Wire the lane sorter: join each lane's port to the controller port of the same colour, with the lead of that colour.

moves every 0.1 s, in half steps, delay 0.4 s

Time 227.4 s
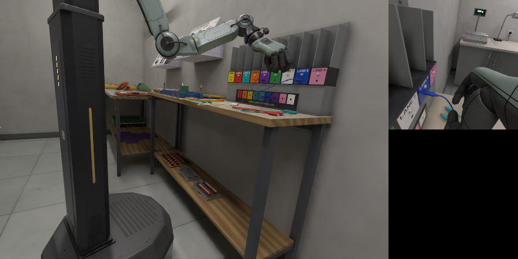C513 R587479455544589515533500406009t522536629i524576631m508552584r487548575e467459466

R421546548502512499500i500499500r500500501
R423546547502512499500
R423546547502512499500
R426552545500512500500
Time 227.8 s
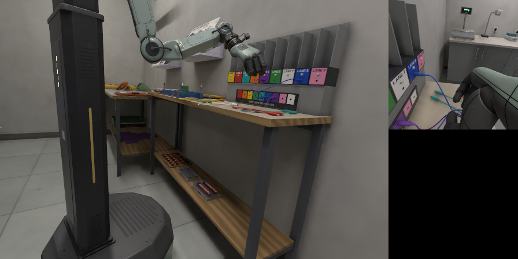C513 R567485464547587511523499403010t522535629i523578631m507552589r487548579e450464468

R443564534500510500500
R464572522
R483566511
R494554502501500502500
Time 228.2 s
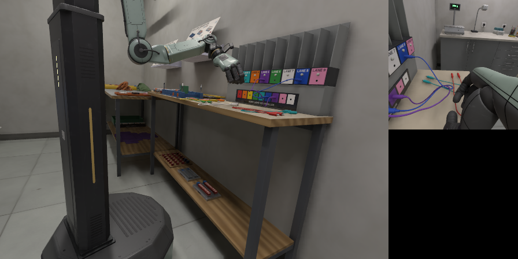C513 R551495474550586506514499401009t522536629i523577631m507552589r487548580e438466466

R498530501
hold
R500500500
hold
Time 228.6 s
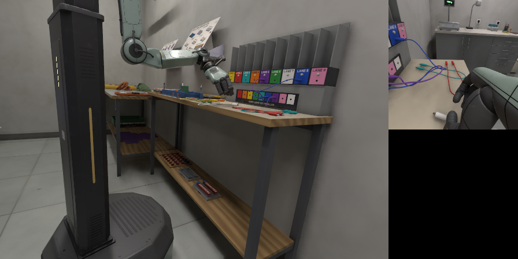C513 R546509477550586505512499401009t522536629i523577631m507552589r487549580e434466465

R503502501
R517506503
R528514505
R524526503
R516534502500498500500
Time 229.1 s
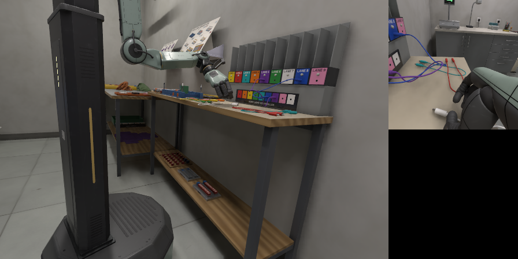C513 R546511477550587506512500401009t522536629i523577631m507552589r487549580e434466465

R506532501
R500524500
hold
hold
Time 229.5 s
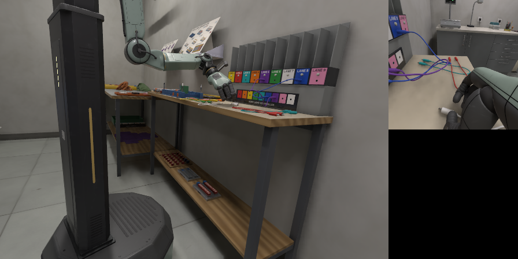C513 R551515478550587506512500401009t522536629i523577631m507552589r487549580e438466467

R500504500
Rt500499501
Rt500500501i500498500
R499502498t500503501i501495500
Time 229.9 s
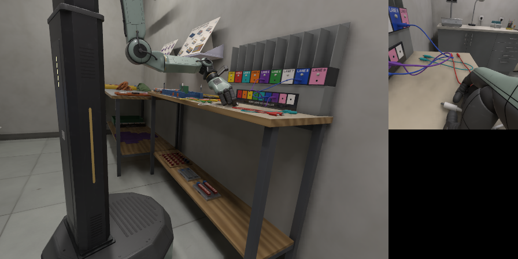C513 R551519478550586506513500401009t523536628i523577631m507552589r487549580e438466467

R497500499t500504500
Ri500495500
Rt499502500i500495500
Ri500495500
Rt499502500i500495500
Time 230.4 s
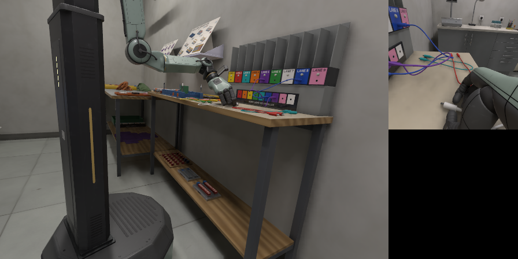C513 R551519478550587506513500401005t523538629i524573631m507552589r487549580e438466467

Rt499500500i500499500
Rt500502499i501497498r500500499
Rt500505497i501495496m501500497r500500497
Rt500507497i501493496m501500496r500500496
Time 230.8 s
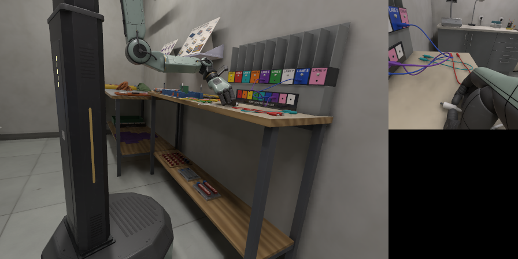C513 R551519478550587506513500401001t523540629i524568631m507552589r487549580e438466467

Rt501505497i501495497m500500496
R502496499t501503499i501497499m500500496r500500497
R501482494m500500496r500500497
R501464487500496500500m500500496r500500497
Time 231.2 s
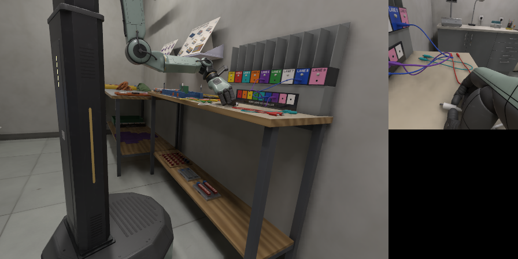C513 R551519478550587506513500401000t522542628i525567630m508552586r487549577e438466467

R499448467500490500500t500503499i500497499m500500496r500501497
R502436446502486499500r500501497
R511434430502484499500m500501498
R521438421499482498500r500501498
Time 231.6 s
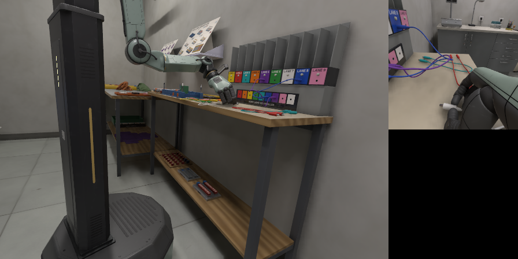C513 R551515477549587507514500401000t523541628i525567630m508552581r487549573e437466466

R533450417499482498500
R545462417499482498500t501504498m500501499r500501499
R554476413499482498500t501505498i501496498r500501499
R557490413499482498500i501495498m500501498
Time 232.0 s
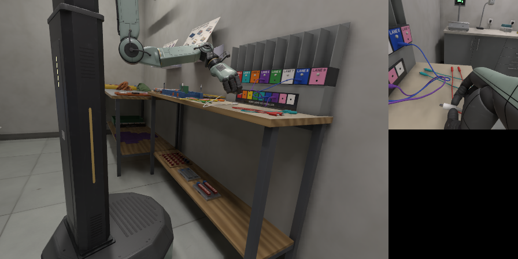C513 R553501462548586514526501404000t522541628i525567630m508553578r487550570e431466463

R558502422499484498500t501506497i501494497r500501499
R557512435499486498500t501507497
R555524460499490498500i501494497
R557534491499494498500t501508497i501493497
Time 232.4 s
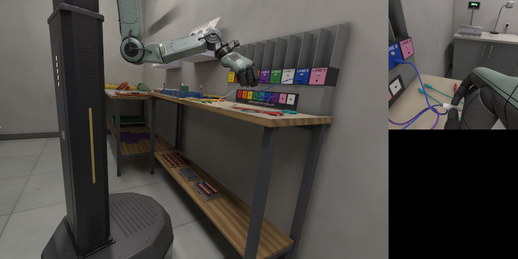C513 R565495444546586521540501409000t522542628i525567630m508554577r487551569e438466462

R563540522
R568542548
R566530562
R560516563
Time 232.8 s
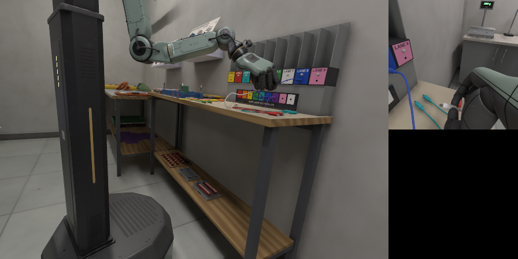C513 R577499434545586525548500413000t522542628i525566630m508554576r487552568e449464459

R549506554
R534502540t501508497i502491496
R517500522t501507497i501493496r500500499
Rt501505498i501495498
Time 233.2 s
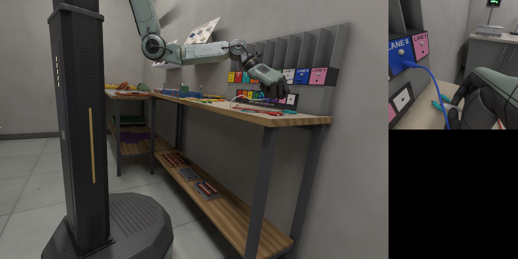C513 R592506446545586525548500412000t522542628i525566631m508554576r487552568e462461461

Rt501504498
Ri501496498m500499501r500499501
hold
R505502504502502499500
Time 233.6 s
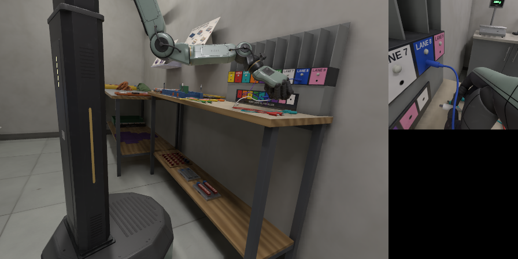C513 R596506451545586525548500412000t522542629i525566631m508554576r487552567e467459462

R521504513502512496500
R532504519502518496500
R533500521r500500501
R527500515m500500501
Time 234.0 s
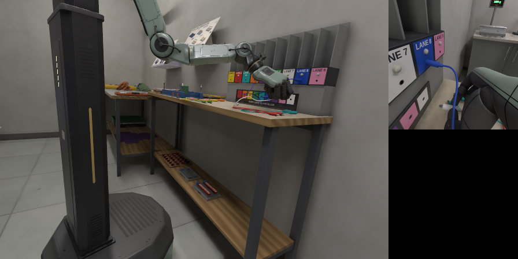C513 R597506451545586525548500412000t522541629i525566631m508553577r487551568e467459463

R518498509
R511498505
R508496504
R506498506
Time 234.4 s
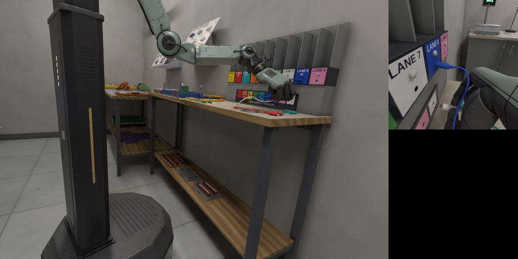C513 R604507455549584522540500409000t522541629i525566631m508553577r487551569e474456465

hold
R503500501
Rt501506498i501495497m500500499
Rt501507498i501494497r500501499
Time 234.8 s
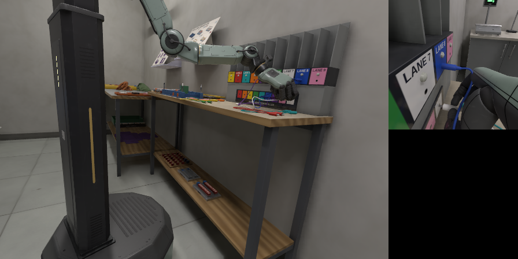C513 R606506456549584522540500409000t522541629i525566631m508553578r487551569e476455465

Rt501510496i501491495
R501498502t502517491i503484490m500500501r500500501
Rt504525485i505477484r500499501
R503498501t504526484i505476483m500501500r499500500
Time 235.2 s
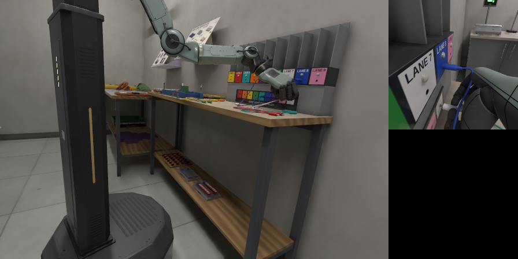C513 R606506456549584522540500409000t522542629i525566631m508553577r487551569e476455465

R504498502m500501499
R508498504r500501498
R512498507t504526484i505475482m500500499
R514496510
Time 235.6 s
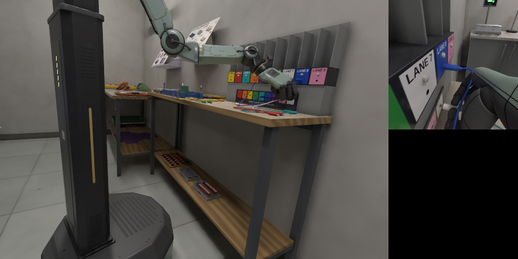C513 R606506456549584522541500409000t522543629i525566631m508553578r486551569e476455465

R515496512500500500500
R516496513
R515496512
R514496510
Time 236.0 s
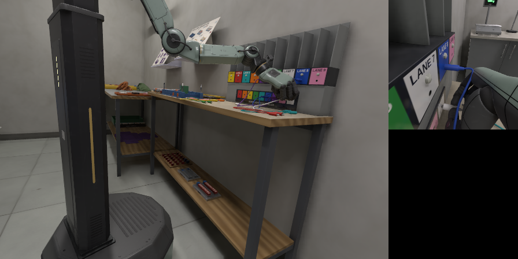C513 R607506457549584522540500408000t521543629i525566632m508554576r486552567e478454466

hold
hold
hold
hold
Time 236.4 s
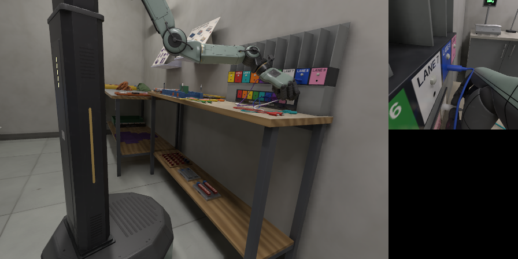C513 R608506457549584521540500408000t520543629i525567632m508554576r486552567e479453466

R512494511
R512492511
hold
R513492513
R517492515
R521492517
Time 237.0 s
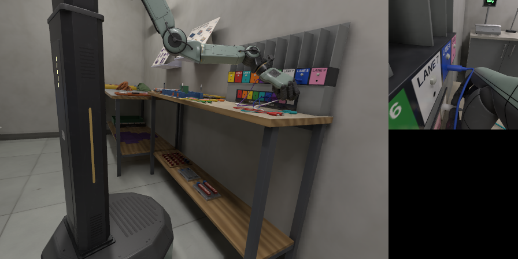C513 R608506457549584521539500408000t520544629i525567632m508554576r486552567e479453466

R525490519
R526490521
R527490523
R526490521t508525485i506473480m500500499
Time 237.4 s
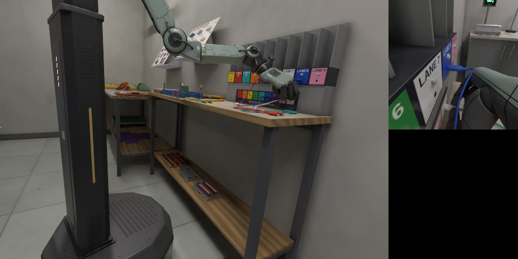C513 R608506458549584521539500408000t519544629i525567632m508554576r486552567e479453466

hold
Ri507472478
hold
R517494515
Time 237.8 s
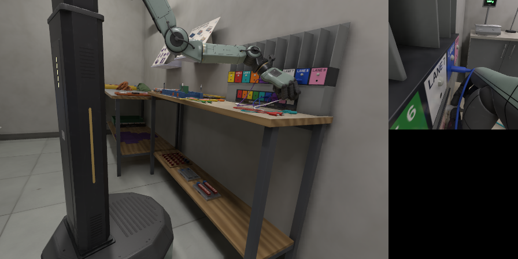C513 R610505459550584521539500408000t518545628i524568634m508554576r486552567e481452467

Ri507472479
Rt507518489i505479484m500499503r500499503
Rt505505496i502493492m500498509r500497508
Rt504495500i500504496m500500510r500498507
Rt504493501i500506497r500498508
Rt502493501m500501504r500499506
Rt502495502i500504500m500500503
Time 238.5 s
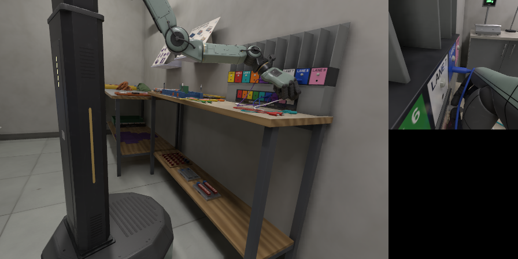C513 R610505459550584521539500408000t518545628i524568634m508553577r486551569e481452467

Rt502496502
R513502508t503496503m500499502
R506504506
R500506500t503495503i499500500
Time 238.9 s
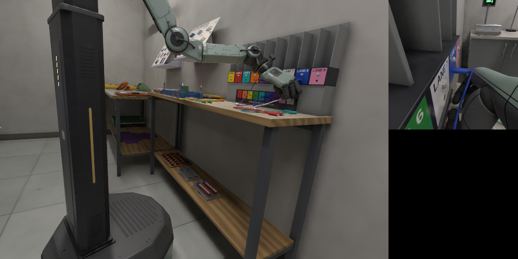C513 R611504460552583522539501408004t521541627i524574630m508553587r487548579e481452467

R494508494t501501500i500498499r500500499
R489510491t501507498i501494498m500500497r500500497
R485510488t500512495i502491496m500500496r500500496
R484508487i501493497m500500496r500500496
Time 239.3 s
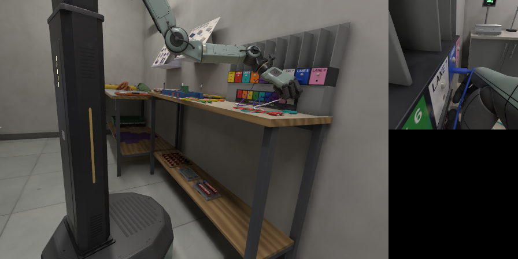C513 R610505460552583522539500408006t522539628i524576630m508552589r486548580e480453467

R482506488t499495502i499504503m500500503r500500503
R481506486t499493502i499505503m500500503r500500504
R489504491t499492502i499505503
R496502498t499497500i499501500m500500502
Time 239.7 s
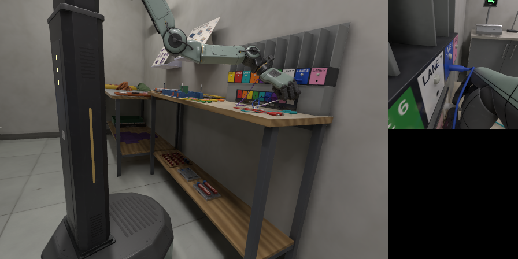C513 R608506458550584522540500409000t523544627i525570628m508552586r487548576e478454466

Rt500501500i500499499
hold
Rt500502500i500498500
Rt500505500i501495500
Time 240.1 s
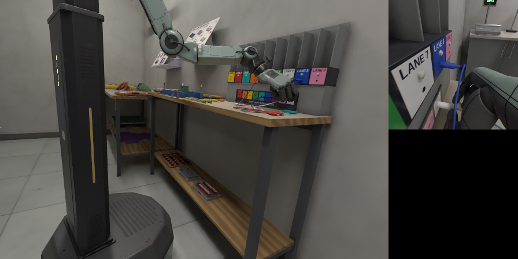C513 R605507455549584522540500409007t522537629i524575631m508552588r486548580e475455465

Rt500504500
Rt500503500i501495500
Rt500503500i500495500
Rt500503500i500495500
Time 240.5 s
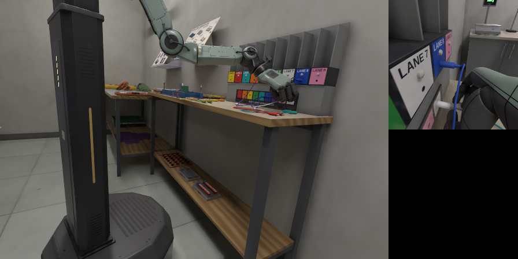C513 R605508456549584522540500409004t522539629i524573631m508552590r486548580e475455465

Rt500504500i500495500
Rt501504498i501495498m499500499
Rt502515492i503486492m500500497r500500497
Rt504524485i505478484m500499496r500500496
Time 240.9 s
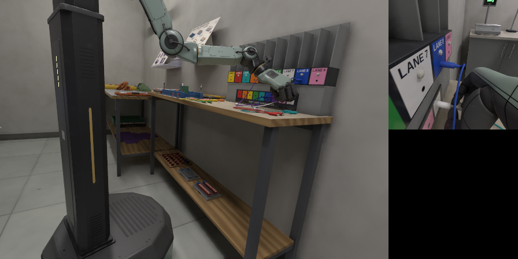C513 R605508456549584522540500409000t522544629i525567631m508552590r486548580e475455465

Rt504526483i505476483m500500496
Rt504524484i505478484m500500496r500500497
Rm500500496r500500497
Rt504524485i505476483m500500496r500500497
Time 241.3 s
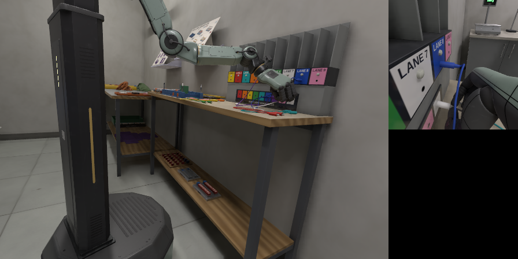C513 R605508456549584522540500409000t522545629i525565631m508552588r486549578e475455465

R499496503t505524485m500500496r500501497
R501494504m500500496r500501497
R503492508
R509492513m500501497r500501497
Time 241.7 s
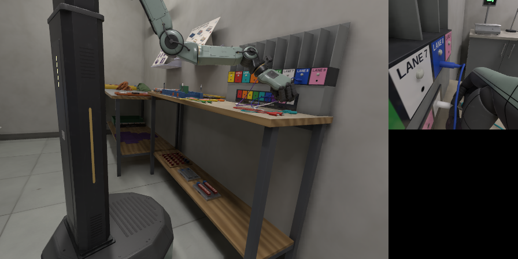C513 R605508455549585522540500408000t522547628i525564631m508552583r487549574e475455465

R517492518
R523492520
R527490523m500501499r500502498
R527490523
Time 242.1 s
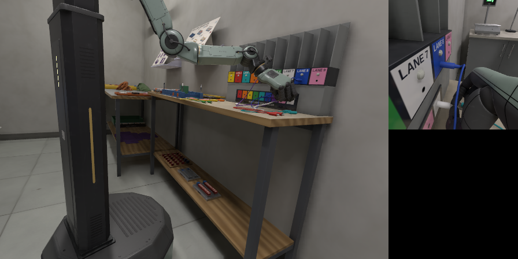C513 R605507456549585521540500408000t521547628i525565631m508552578r486550570e476455465

R526490524
hold
hold
R508488512t508522487i506475482
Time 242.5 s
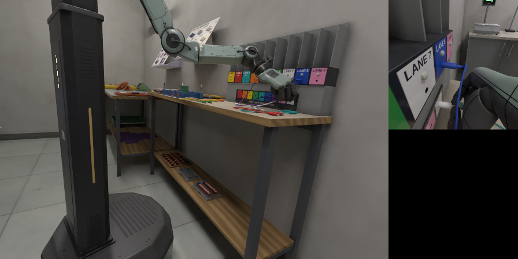C513 R605507456548585521539501408000t518548627i525565631m508554576r486552568e477454466

R487484499499494498500t506515492i504483488m500499503r500498503
R458476477497492502500t504500498i501498495m500500507r500498506
R428468457497490502500t502489502i499509498m500497510r500496509
R404462447497490502500t501486502i499512499m500500505r500499507
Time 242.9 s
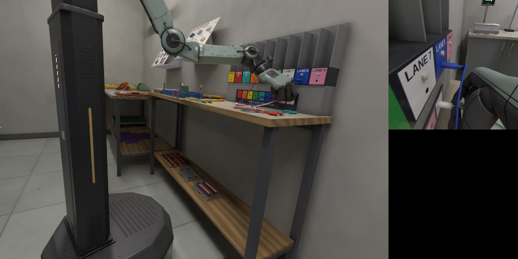C513 R605507456549584522539501408000t519548627i525566632m508554576r486552567e476455466

R406466450498490504500t499489502m500500503r500499507
R425472471498488504500t500496500m500500503
R442476496499482503500m500500505
R452472522499472503500
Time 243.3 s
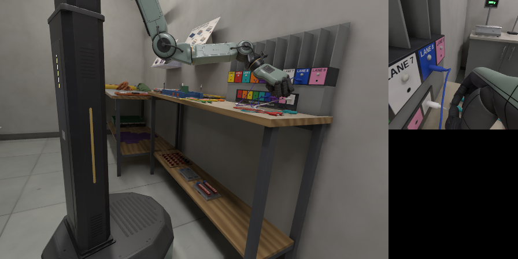C513 R592501450546585523545500411003t522540629i524573630m508552585r487548576e463461463

R455468540498466501500
R460468551500464500500
R463474556501464502500
R469482557501464502500
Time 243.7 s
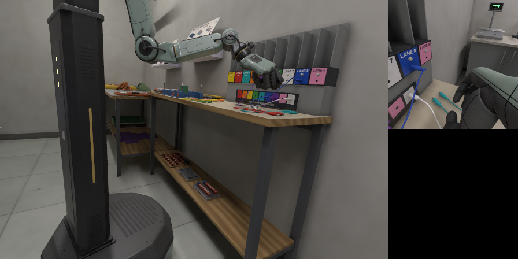C513 R578495448541587529557500418010t522536629i524577630m508552589r487548580e449464461

R471490561502464499500
R470496563502464499500
R470502566501462502500
R473504567501462502500
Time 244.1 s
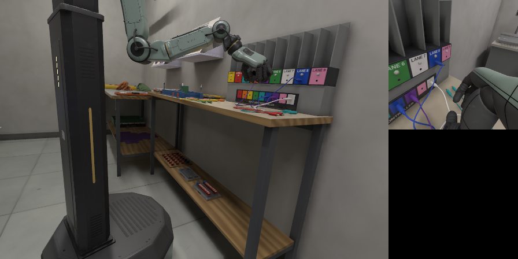C513 R569489460532587538577500436010t522536629i524577630m508552590r487548580e442465462

R474506566501464502500
R474508566500464500500
R478512563502464499500
R484526554503466501500
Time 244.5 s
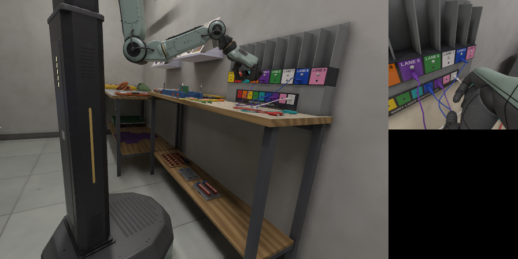C513 R562488475520587545592500460010t522536629i524577630m508552590r487548580e439466462

R491540544501468502500
R502548528501474502500
R508548512502482499500
R505530504502490499500
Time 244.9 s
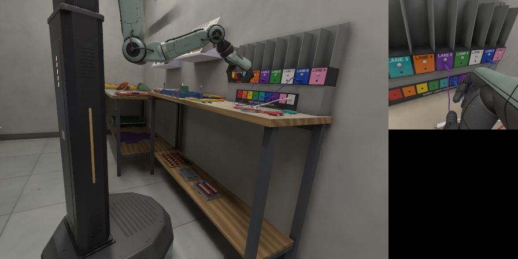C513 R556492489507587549599500486010t522536629i524577630m508552590r487548580e439466463

hold
hold
R499512520500492500500
R499526542500482500500
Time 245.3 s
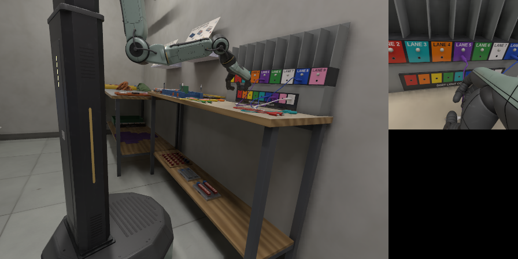C513 R557501493499586550600500502010t522536629i524577630m508552590r487548580e442465462

R498534547500478500500
R500538539500478500500
R503542515500486500500
R510540486
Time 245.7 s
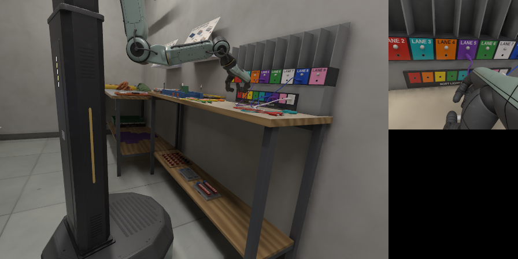C513 R556504498496586550600500509010t522536629i524577630m508552590r487548580e443465463

R518526459
R522510447
R521502449
R518500462
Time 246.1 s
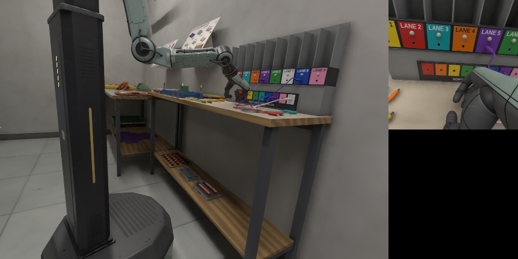C513 R557513501490587549598500520010t522536629i524577630m508552590r487548580e448464463

R510500479
R503500493
hold
hold
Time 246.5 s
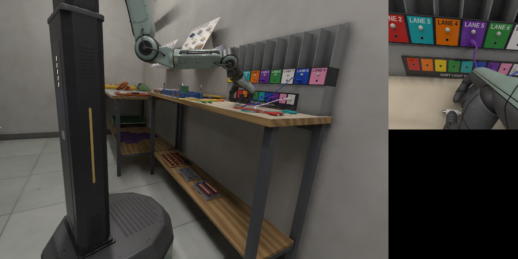C513 R562514491491586550598500519010t522536629i524577630m508552590r487548580e453463460

R498510504
R496522508500498500500
R497524509
R499516506500498500500
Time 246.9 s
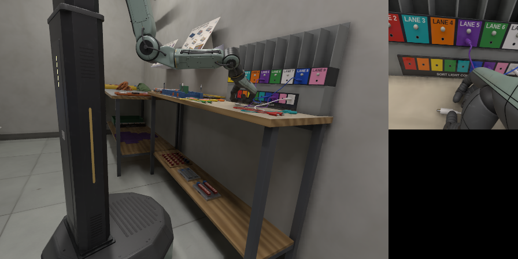C513 R562514490491586549598500519010t522536629i524577630m508552590r487548580e453463460

R499510503
hold
Rt499500500
hold
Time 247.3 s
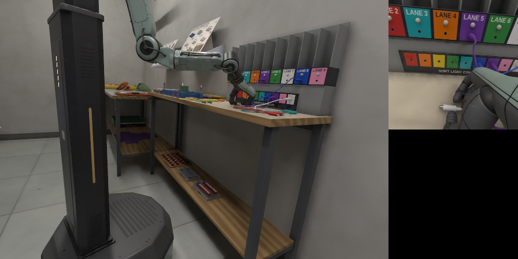C513 R561519491490586549598500521010t523536629i524577630m508552590r487548580e453463461

Rt499501500i500499500
R500502500t499504500i500495500
R500500500
Ri500495500
Ri501495500
Rt500501500i501495500
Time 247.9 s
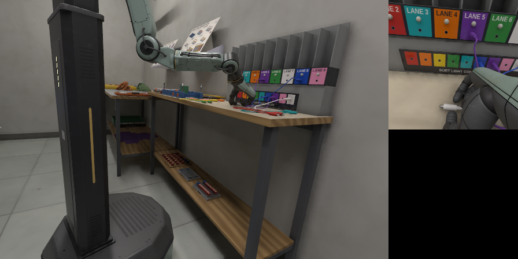C513 R561519491490587549598500521010t523536628i524577630m508552590r487548580e453463461

Rt500502500i501495500
Rt499503500i500495500
Rt500500501i499500500
Rt500503499i500497498m500500499r500500499
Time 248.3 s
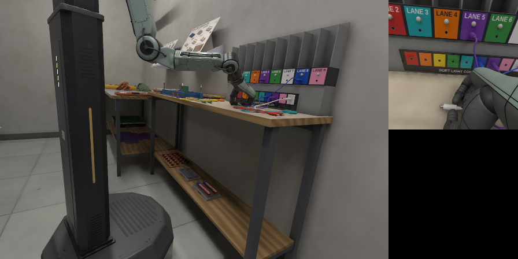C513 R561519491490587549598500521003t523540628i524570630m508552590r487548580e453463461

Rt500506498i501494497m500500496r500500496
Rt501509496i502491496
R498498501m500500496r500500496
R494488499500502500500m500500496r500500497
